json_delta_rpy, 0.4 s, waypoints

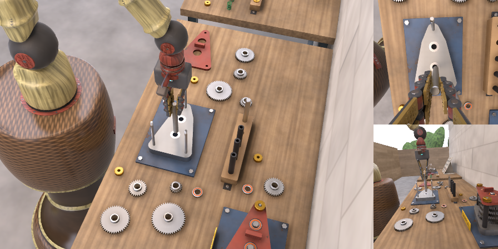R 403 -94 1008, 1 1 -100, 94 -34 1, 14. Camera 385 -898 2018, 4 59 -80, 100 -6 0

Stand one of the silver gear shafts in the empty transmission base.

{"arm": {"position": {"x": -0.1, "y": 0.3, "z": -5.2}, "rotation": {"roll": 0.0, "pitch": 0.1, "yaw": 0.2}, "grip": 0.00}}
